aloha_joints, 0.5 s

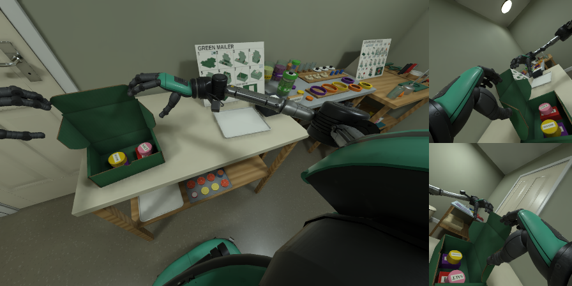R joints 65 57 -64 97 -18 36 91, 542 -69 225, 23 76 -60, 19 57 80, 90, tips 15 -6 124, 21 99 126, 4 99 125, -13 103 122, -27 97 106. L joints 45 30 -6 76 115 -83 -66, 566 178 230, 14 -77 -62, -14 60 -79, 69, tips 15 -5 124, 21 -88 125, 5 -91 126, -12 -88 121, -27 -89 109. Torso joints 235. Base. Head -30 42. Camera 131 -42 483, 55 -37 -75, -50 -87 7
[0.789, 0.529, -0.099, 1.320, 2.014, -1.443, -1.156, 0.72, 0.015, -0.005, 0.124, 0.021, -0.088, 0.125, 0.005, -0.091, 0.126, -0.012, -0.088, 0.121, -0.027, -0.089, 0.109, 1.140, 0.997, -1.113, 1.697, -0.309, 0.636, 1.591, 0.93, 0.015, -0.006, 0.124, 0.021, 0.099, 0.126, 0.004, 0.099, 0.125, -0.013, 0.103, 0.122, -0.027, 0.097, 0.106, 0.235, 0.000, 0.000, 0.000, -0.524, 0.734]

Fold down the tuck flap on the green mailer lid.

[0.831, 0.654, -0.172, 1.501, 1.782, -1.216, -0.753, 0.61, 0.015, -0.012, 0.124, 0.021, -0.082, 0.125, 0.004, -0.086, 0.125, -0.012, -0.082, 0.121, -0.028, -0.087, 0.109, 0.952, 1.123, -1.065, 2.097, -0.290, 0.044, 1.508, 1.00, 0.014, -0.035, 0.107, 0.021, 0.128, 0.108, 0.004, 0.130, 0.108, -0.012, 0.129, 0.106, -0.029, 0.122, 0.087, 0.235, 0.000, 0.000, 0.000, -0.523, 0.734]
